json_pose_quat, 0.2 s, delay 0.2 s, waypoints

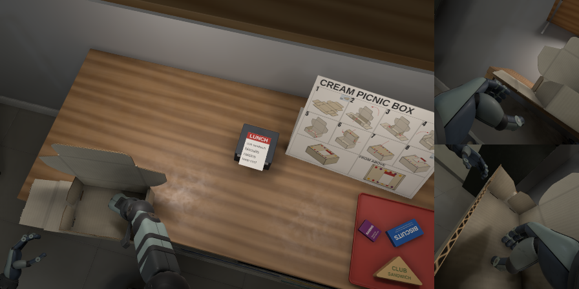R 515 20 874, -2 1 -100, 25 97 0, 32, tips 14 16 104, 17 60 105, 4 61 105, -10 63 102. L 340 237 845, 72 -69 -7, -69 -72 -6, 50, tips 12 -8 105, 18 -71 105, 3 -71 105, -10 -71 102. Base. Camera 406 -318 1952, 35 11 -93, 30 -95 0
{"right": {"position": [0.515, 0.020, 0.874], "rotation": [0.008, -0.124, -0.992, -0.003], "gripper": 0.032, "thumb": [0.014, 0.016, 0.104], "index": [0.017, 0.060, 0.105], "middle": [0.004, 0.061, 0.105], "ring": [-0.010, 0.063, 0.102]}, "left": {"position": [0.340, 0.237, 0.845], "rotation": [0.233, 0.671, -0.295, 0.639], "gripper": 0.050, "thumb": [0.012, -0.008, 0.105], "index": [0.018, -0.071, 0.105], "middle": [0.003, -0.071, 0.105], "ring": [-0.010, -0.071, 0.102]}, "base": [0.000, 0.000, 0.000]}

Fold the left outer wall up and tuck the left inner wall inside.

{"right": {"position": [0.513, 0.018, 0.861], "rotation": [0.013, -0.123, -0.992, -0.004], "gripper": 0.028, "thumb": [0.013, 0.020, 0.104]}, "left": {"position": [0.357, 0.237, 0.835], "rotation": [0.248, 0.682, -0.270, 0.633], "thumb": [0.013, -0.010, 0.105], "middle": [0.003, -0.069, 0.105]}}
